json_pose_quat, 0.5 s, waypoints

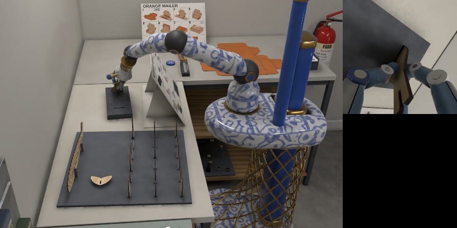R 625 -304 71, 31 -38 -87, 7 -91 42, 0, tips 0 -9 146, 5 5 145, -5 5 145. Base. Camera 518 1509 1030, -8 -84 -53, -100 9 1
{"arm": {"position": [0.625, -0.304, 0.071], "rotation": [0.205, 0.965, 0.066, 0.147], "gripper": 0.000, "thumb": [0.000, -0.009, 0.146], "index": [0.005, 0.005, 0.145], "middle": [-0.005, 0.005, 0.145]}, "base": [0.000, 0.000, 0.000]}

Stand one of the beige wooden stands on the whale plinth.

{"arm": {"position": [0.626, -0.306, 0.070], "rotation": [0.136, 0.978, 0.056, 0.147], "gripper": 0.043, "thumb": [0.000, 0.022, 0.122], "index": [-0.028, -0.017, 0.109], "middle": [0.029, -0.017, 0.108]}}
